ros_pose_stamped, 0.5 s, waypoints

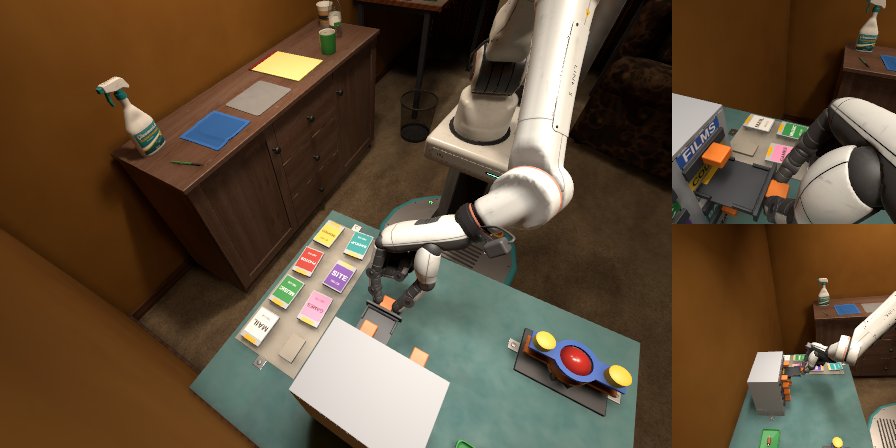R 695 85 161, 51 5 -86, 10 -99 0, 5, tips 22 47 176, 22 85 178, 9 62 93, -14 58 82, -30 58 74. Base. Camera 939 200 719, -46 -43 -78, -61 79 -7
pose: {position: {x: 0.6954, y: 0.0850, z: 0.1607}, orientation: {x: -0.962, y: -0.051, z: -0.268, w: 0.012}}
gripper: {position: 0.0054}
thumb: {thumb_x: 0.0216, thumb_y: 0.0468, thumb_z: 0.1756}
index: {index_x: 0.0225, index_y: 0.0846, index_z: 0.1778}
middle: {middle_x: 0.0092, middle_y: 0.0624, middle_z: 0.0925}
ring: {ring_x: -0.0141, ring_y: 0.0579, ring_z: 0.0820}
little: {little_x: -0.0303, little_y: 0.0579, little_z: 0.0739}
base: {forward: 0.0000, left: 0.0000, turn_left: 0.000}

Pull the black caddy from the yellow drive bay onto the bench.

pose: {position: {x: 0.6343, y: 0.0786, z: 0.1140}, orientation: {x: -0.963, y: -0.051, z: -0.264, w: 0.012}}
gripper: {position: 0.0000}
thumb: {thumb_x: 0.0277, thumb_y: 0.0913, thumb_z: 0.1552}
index: {index_x: 0.0316, index_y: 0.0382, index_z: 0.1539}
middle: {middle_x: 0.0092, middle_y: 0.0633, middle_z: 0.0897}
ring: {ring_x: -0.0142, ring_y: 0.0602, ring_z: 0.0801}
little: {little_x: -0.0306, little_y: 0.0593, little_z: 0.0721}
base: {forward: 0.0001, left: 0.0000, turn_left: 0.000}
